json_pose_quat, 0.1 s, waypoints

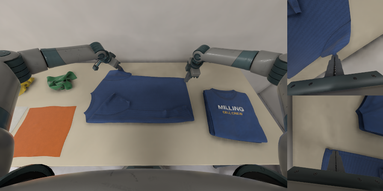R 718 -311 840, 15 0 -99, -99 0 -15, 0. L 791 179 895, 47 -23 -85, 57 82 9, 3. Base. Head 0 55. Camera 129 0 1491, 57 0 -82, 0 -100 0
{"right": {"position": [0.718, -0.311, 0.840], "rotation": [0.054, -0.706, 0.704, -0.054], "gripper": 0.000}, "left": {"position": [0.791, 0.179, 0.895], "rotation": [0.270, 0.298, 0.915, -0.040], "gripper": 0.003}, "base": [0.000, 0.000, 0.000], "head": [0.001, 0.959]}

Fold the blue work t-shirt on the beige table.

{"right": {"position": [0.717, -0.311, 0.840], "rotation": [0.057, -0.706, 0.704, -0.054], "gripper": 0.005}, "left": {"position": [0.787, 0.179, 0.899], "rotation": [0.272, 0.299, 0.914, -0.040], "gripper": 0.000}, "head": [-0.006, 0.956]}
